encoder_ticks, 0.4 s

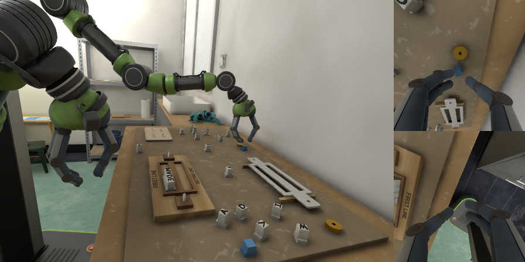R joints 24 -5 134 39 -107 131, 404 -293 895, 0 0 -100, -72 -69 0, 21, tips 0 -19 145, 12 18 146, -12 18 146. L joints -6 43 55 1 -51 -161, 801 110 861, 11 -24 -96, 99 14 7, 20, tips 0 19 145, 12 -18 147, -12 -18 146. Torso joints 569. Base. Camera 596 -625 1080, 2 96 -27, 100 0 7
2322,1993,3569,2488,831,3538,21,0,-19,145,12,18,146,-12,18,146,1978,2539,2671,2063,1463,212,20,0,19,145,12,-18,147,-12,-18,146,569,0,0,2048

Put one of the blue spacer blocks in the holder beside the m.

2322,1993,3569,2488,831,3538,21,0,-20,145,12,19,146,-12,19,146,1978,2539,2657,2065,1473,200,20,0,19,145,12,-19,146,-12,-18,146,569,0,0,2048
